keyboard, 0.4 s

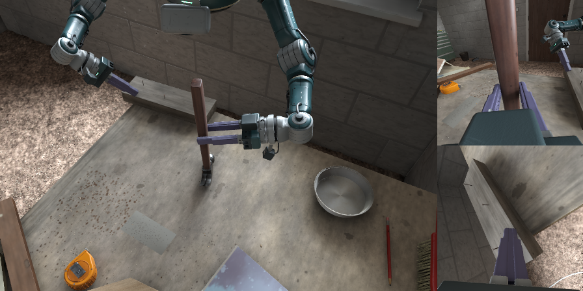R -267 737 826, 70 71 7, -68 69 -24, 0. L -34 625 548, -98 20 8, 8 0 100, 29. Camera 793, 0 77 63, 100 -1 0

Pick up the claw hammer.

L> z41
